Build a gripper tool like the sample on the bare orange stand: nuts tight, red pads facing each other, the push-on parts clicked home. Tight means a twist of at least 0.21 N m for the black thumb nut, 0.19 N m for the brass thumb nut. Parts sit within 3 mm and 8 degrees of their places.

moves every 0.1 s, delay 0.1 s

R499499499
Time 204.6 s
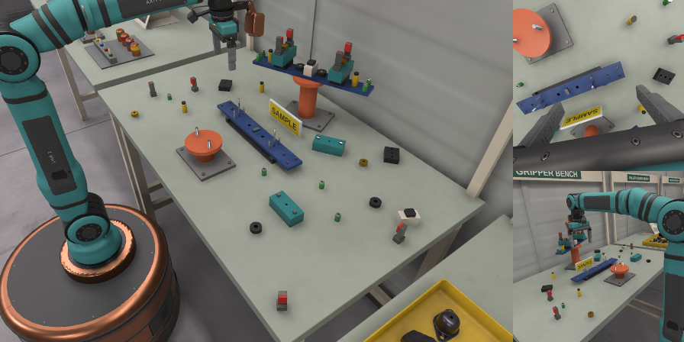C542 R475640530500600500457500590110

B500496500
B499486500
B498472501
B498457501
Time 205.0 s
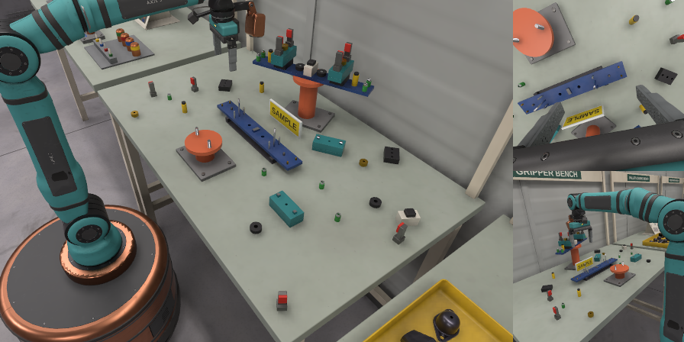C542 R476640526500600500457500590110

B497446501
B497438501
B496434501
B497433501
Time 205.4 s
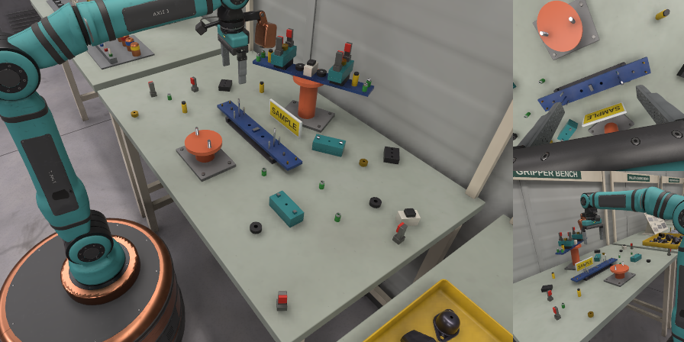C542 R484640507500600500457500590110

B497437501
B497444501
B497454500
B498467500
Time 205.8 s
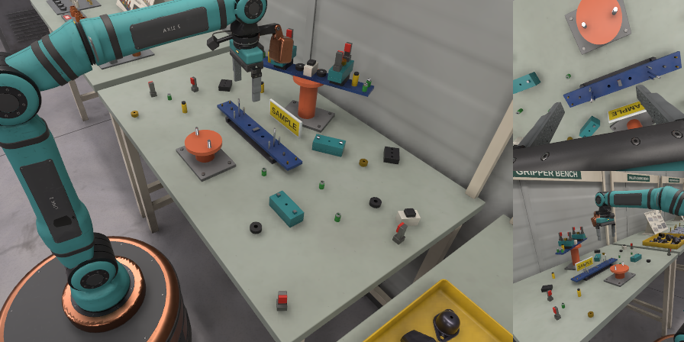C542 R494640483500600500456500590110

B499482500
hold
R498499502
hold
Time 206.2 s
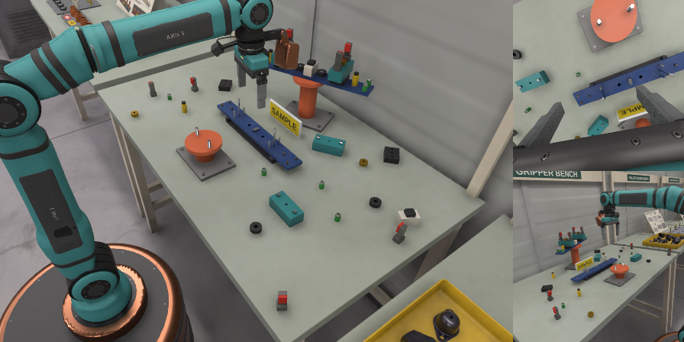C542 R495640479500600500456500590110

hold
R499499500500501500468
R500501504500506499500
R500505509501514498500
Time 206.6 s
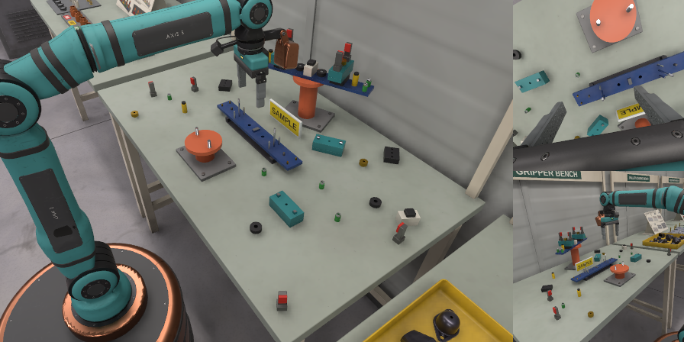C542 R495640479500600500457500590093

R502511519501527496500
R503518527501539494500
R504524535501549492500
R505530538500555492500
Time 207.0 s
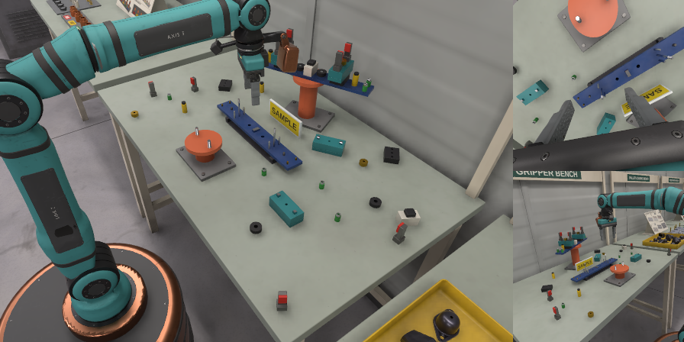C542 R496643485504600500482501598078

R504535539499557491500
R505539538498558491500
R504546537497557492500
R503552535496554492500
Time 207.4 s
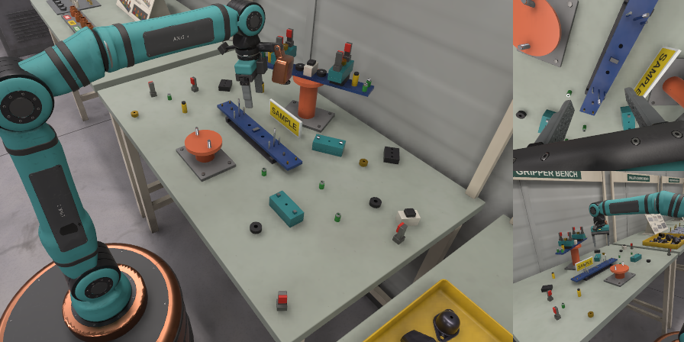C542 R498654496511599494540501592078

R502556530496546494500
R501557523497536495500
R500548515498524497500
R500537508499514498500
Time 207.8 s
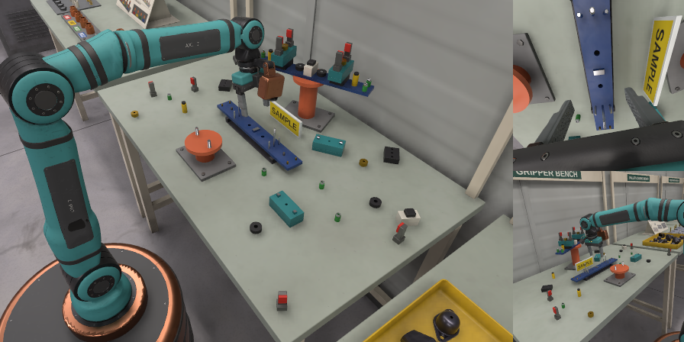C542 R499672506512598484579500561078

R499522503
hold
hold
hold
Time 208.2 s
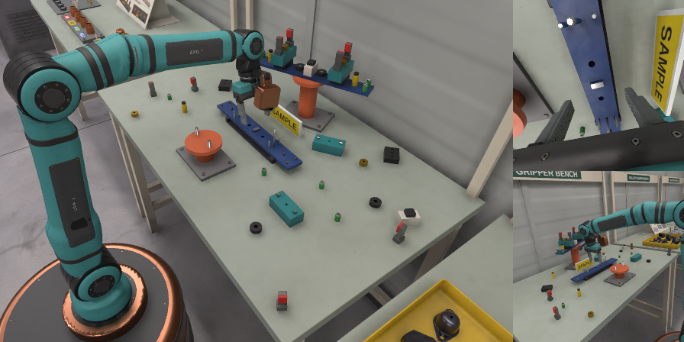C542 R499678507512598483582500557078

R500499499
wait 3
R499498498
hold
hold
R499504498
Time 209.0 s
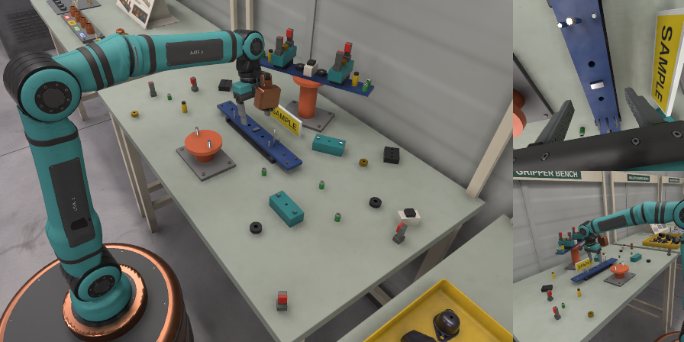C542 R499678507512598483582500557078

R500511498
R500521498
R500528498
R499530499
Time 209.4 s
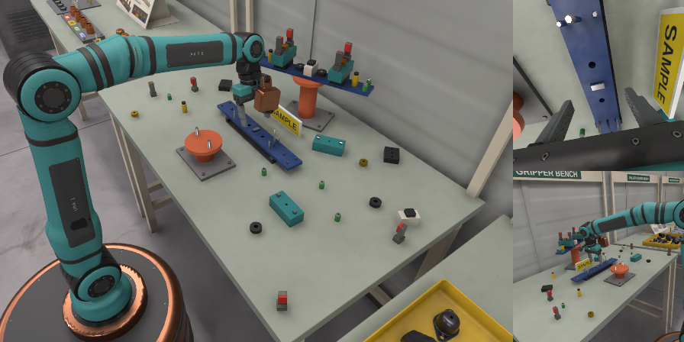C542 R499681506512598483582500557078

R499526499
R499518499
R499510499
hold
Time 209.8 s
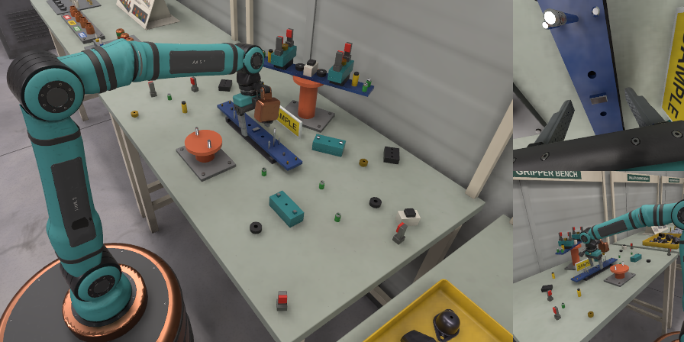C542 R499690506512598483582500557078

hold
hold
R500499499500500500460
R500499499500500500460
